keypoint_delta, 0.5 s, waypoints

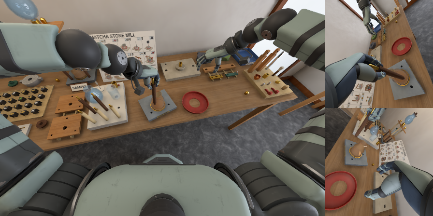R 214 362 422, 0 100 1, -94 0 33, 64, tips 12 1 105, 20 78 105, 5 78 106, -8 34 55. L -43 346 300, 2 100 2, -68 3 -73, 11, tips 12 -33 104, 18 -58 106, 4 -56 106, -9 -34 56. Base. Head 0 60. Camera 624, 0 87 49, 100 0 0

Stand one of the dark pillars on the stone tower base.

R501500500504501499495501502t500500500i500500500m500500500r500500500 L571530551508500512496501493t501492497i499506499m500502499r500500500 B500500500 E501499
